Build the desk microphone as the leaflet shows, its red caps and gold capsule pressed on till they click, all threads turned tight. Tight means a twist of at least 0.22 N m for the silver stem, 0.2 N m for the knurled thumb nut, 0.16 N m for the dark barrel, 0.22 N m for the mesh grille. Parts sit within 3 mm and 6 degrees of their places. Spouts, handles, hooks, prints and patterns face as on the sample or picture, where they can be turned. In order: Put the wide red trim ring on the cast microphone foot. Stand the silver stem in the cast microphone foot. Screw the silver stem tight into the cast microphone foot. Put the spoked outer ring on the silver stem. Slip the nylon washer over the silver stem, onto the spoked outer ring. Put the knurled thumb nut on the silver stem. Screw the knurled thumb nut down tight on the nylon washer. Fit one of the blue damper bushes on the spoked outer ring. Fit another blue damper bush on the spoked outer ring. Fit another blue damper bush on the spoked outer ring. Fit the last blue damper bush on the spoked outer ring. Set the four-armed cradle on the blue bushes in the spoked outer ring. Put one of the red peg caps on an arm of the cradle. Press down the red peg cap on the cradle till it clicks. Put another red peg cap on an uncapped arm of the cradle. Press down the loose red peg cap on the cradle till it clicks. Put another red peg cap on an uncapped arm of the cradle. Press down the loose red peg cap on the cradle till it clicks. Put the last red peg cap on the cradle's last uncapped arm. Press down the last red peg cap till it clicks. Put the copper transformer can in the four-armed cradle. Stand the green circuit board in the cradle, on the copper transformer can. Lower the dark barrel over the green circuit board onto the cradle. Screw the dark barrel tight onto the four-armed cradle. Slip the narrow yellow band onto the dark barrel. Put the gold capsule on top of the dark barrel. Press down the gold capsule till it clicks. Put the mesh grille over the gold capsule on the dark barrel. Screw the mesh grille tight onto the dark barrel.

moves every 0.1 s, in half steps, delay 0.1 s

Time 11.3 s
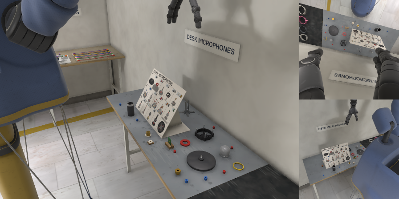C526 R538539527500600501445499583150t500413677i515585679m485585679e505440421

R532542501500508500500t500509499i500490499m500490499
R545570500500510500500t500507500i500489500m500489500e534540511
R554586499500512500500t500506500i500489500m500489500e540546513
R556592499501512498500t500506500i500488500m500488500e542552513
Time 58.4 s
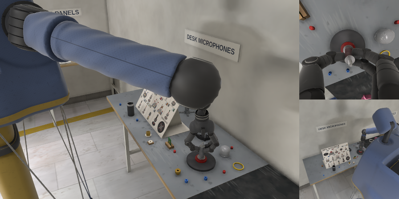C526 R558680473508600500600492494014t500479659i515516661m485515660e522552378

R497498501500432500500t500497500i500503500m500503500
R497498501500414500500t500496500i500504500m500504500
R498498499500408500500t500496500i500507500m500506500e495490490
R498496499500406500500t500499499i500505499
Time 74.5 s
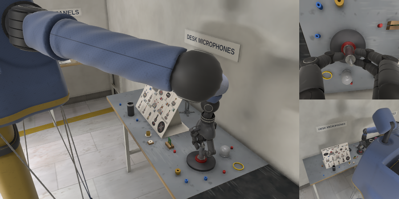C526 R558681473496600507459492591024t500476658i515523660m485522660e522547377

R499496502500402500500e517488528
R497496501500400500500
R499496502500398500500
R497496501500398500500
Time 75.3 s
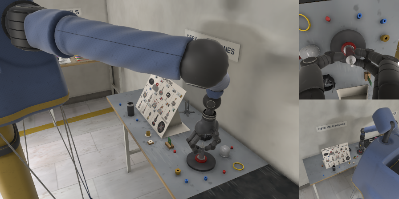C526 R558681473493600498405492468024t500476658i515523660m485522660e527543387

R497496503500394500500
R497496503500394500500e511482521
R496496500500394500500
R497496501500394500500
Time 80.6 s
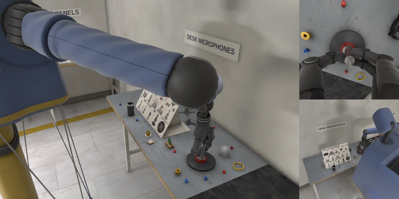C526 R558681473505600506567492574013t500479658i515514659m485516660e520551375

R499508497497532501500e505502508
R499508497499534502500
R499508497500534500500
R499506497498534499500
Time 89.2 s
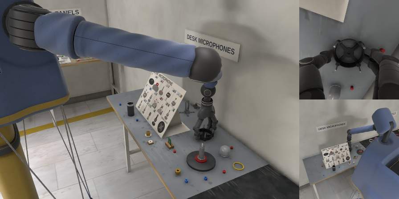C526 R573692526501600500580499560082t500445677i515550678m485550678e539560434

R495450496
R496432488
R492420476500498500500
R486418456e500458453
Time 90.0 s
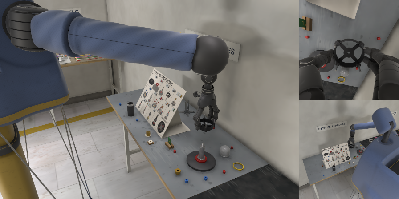C526 R569668513502600500579498561082t500445677i515550678m485550678e537547415

R472470409
R472472409
R471472410e469480418
R474472416499498502500
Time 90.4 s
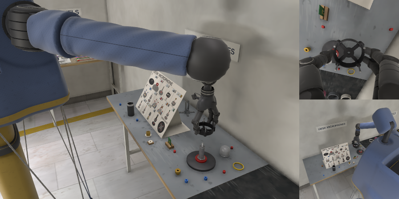C526 R564662494501600500579499562082t500445677i515550678m485550678e532544396

R477474423
R479484435
R483494449
R488510470
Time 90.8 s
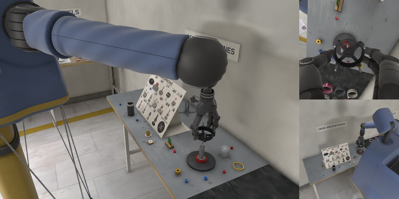C526 R559657478501600501578499562082t500445677i515550678m485550678e524540380

R492520486
R495520496
R498512499
R497504501
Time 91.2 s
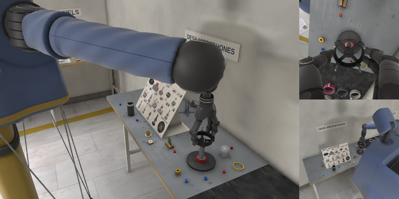C526 R558661473500600500578500562082t500445677i515550678m485550678e523541377

R496500500
hold
hold
hold
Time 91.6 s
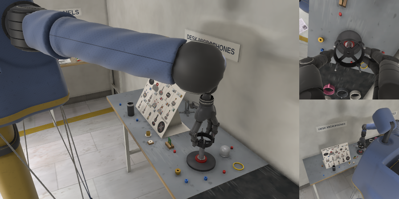C526 R557662473500600500578500562082t500445677i515550678m485550678e523542377

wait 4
R497498501
R497502501
R497504501
R497506501
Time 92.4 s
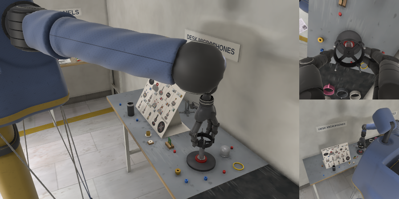C526 R558663473500600500578500562082t500445677i515550678m485550678e523542378

R497506501
R497508501
R497506501
R497506501
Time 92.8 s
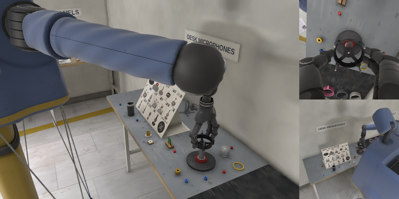C526 R558665473500600500578500562082t500445677i515550678m485550678e523543378

R497506501
R497508501
R497508501
R497508501
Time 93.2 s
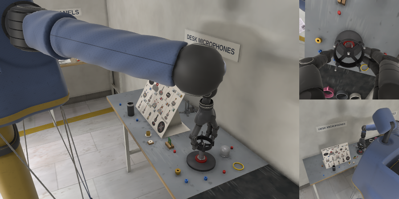C526 R558667473500600500578500562082t500445677i515550678m485550678e523544378

R497506501
R497506501e502500505
R497504501
hold
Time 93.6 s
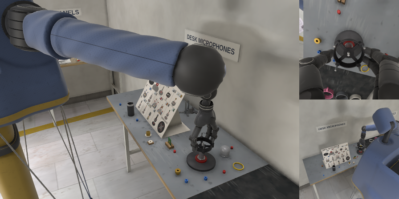C526 R558669473500600500578500562082t500445677i515549678m485550678e523544379

hold
R497498501
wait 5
Rt500510499i500492499m500492499
Rt500502500i500499500m500499500
Rt500499500i500501500m500501500
R496498500t500498500i500503500m500503500
Rt500497500i500504500m500504500
Rt500495500i500508500m500507500
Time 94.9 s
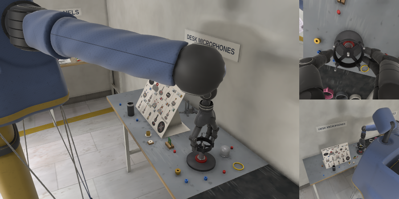C526 R558669473500600500578500562086t500442677i515551678m485552678e523544379

Rt500496500
Rt500499500
R498490499t500501500
R498478499
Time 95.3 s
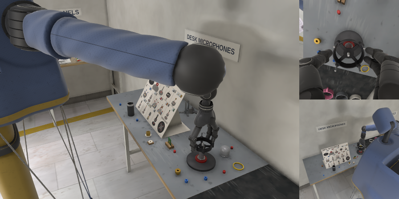C526 R558669473500600500578500562097t500438677i515558678m485558678e523544379

R496462500t500501500
R492444504498498499500
R486434510498494499500t500507500i500494500m500493500
R469438520500494500500t500512500i500488500m500488500
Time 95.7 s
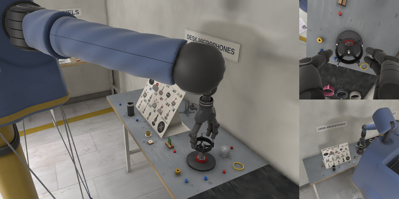C526 R557662473501600500578500563096t500439677i515558678m485558678e523542378

R453454529500494500500i500488499m500488498
R441480538500492500500t500509496i500488492m500488491e511490517
R435504542500492500500t500510489i500488485m500488485e517490530
R433520541500494500500t500511484i500488484m500488485e517494530
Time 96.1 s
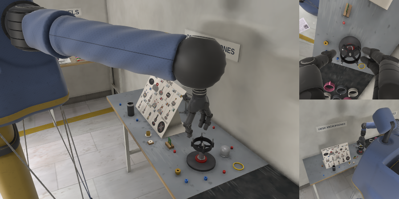C526 R549654479501600500575499567070t500452676i515545676m485544675e524539379

R432526539500494500500t500512486i500490489m500490490e516504532
R432530539500494500500t500509492i500490496m500490496
R434528539500494500500i500490499m500494499
R434528540502494501500t500503499i500495500m500495500
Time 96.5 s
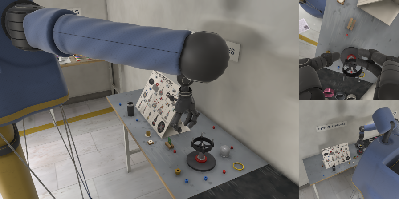C526 R535659487502600500571499570041t500466659i515530660m485530660e528539386

R436528540502492501500t500503500i500495500m500495500
R437528538500492500500t500506500m500495500e516520542
R434528540500494500500i500497500e517520547
R434528539500494500500t500504500e515526546
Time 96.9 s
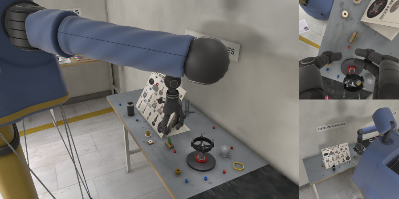C526 R522666496502600500568499574029t500471658i515523660m485523660e531544396

R434528539502494501500t500504500e511530545
R434528540502494501500t500500499i500498499m500498499e512528549
R437530538500494500500t500501500i500499500m500500501
R439538537500492500500t500501500i500500501m500501500
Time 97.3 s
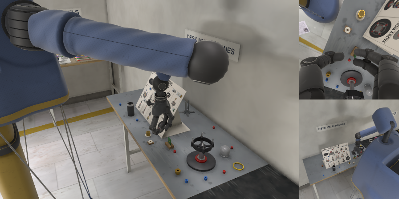C526 R509672504502600501565498576023t500476658i515522660m485521660e535549407

R445542533i500501500m500501500
R459548523502494501500
R475548514
R487542506501496498500
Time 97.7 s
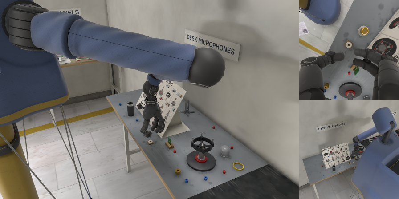C526 R498682511502600501561498579022t500477658i515522660m485522660e536558418

R493530502
R496520500e499506497
R497512501
hold
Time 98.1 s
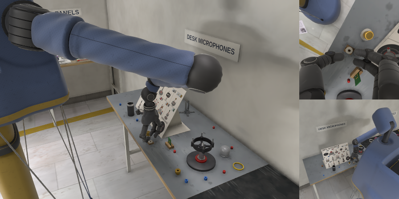C526 R497689511502600501560498580023t500477658i515522660m485522660e536562420

R497500501
R498498499
hold
hold
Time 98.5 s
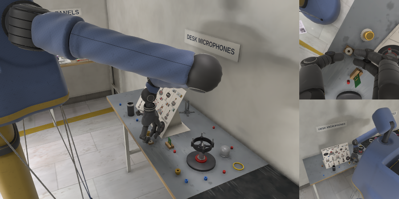C526 R497690512502600501559498580023t500477658i515522660m485522660e536562421

hold
R495504502
R492512504
R492518504
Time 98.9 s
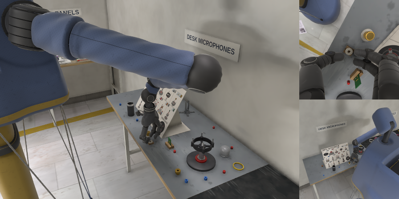C526 R497691512502600501559498580023t500477658i515522660m485522660e536563421

R495518502
R496514500
R496506500
R497500501
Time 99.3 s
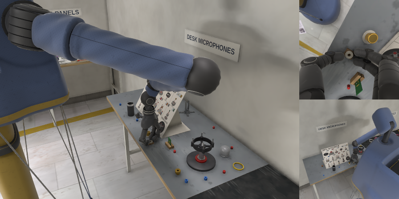C526 R496695512502600501559498580023t500477658i515522660m485522660e535565422

R497498501
Rt500505500i500495500m500495500
hold
Rm500495500
Rt500503500i500495500m500495500
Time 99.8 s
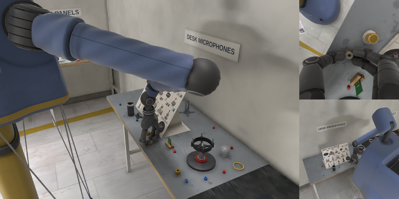C526 R496695512502600501559498580014t500481658i515518660m485518660e535566422

Rt500503500i500495500m500495500
Rt500503500i500495500m500495500
Rt500500499i500500499m500499499
Rt500503497i500499498m500498498
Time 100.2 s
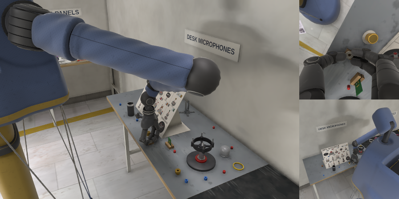C526 R496695512502600501559498580010t500482660i515515661m485514661e535566422

Rt500505496i500497497m500497497
Rm500496498
Rt500506497i500495498m500495498
hold
hold
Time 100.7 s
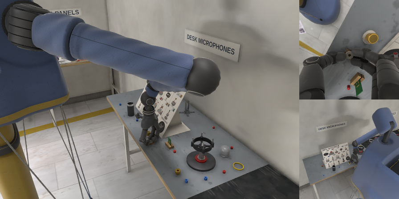C526 R496695512502600501560498580011t500482658i515515660m485515660e535566422

R498492499
R498486499
R498470499
R500452500500502500500
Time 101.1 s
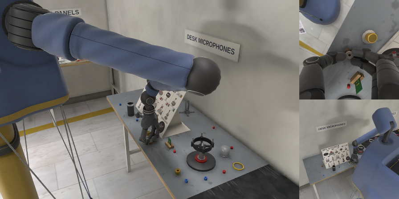C526 R496694512502600501559498580010t500482658i515515660m485515660e535565421

R507432494500504500500
R518418487499506502500e504446467
R539416474499508502500e499436451
R561424463498510499500
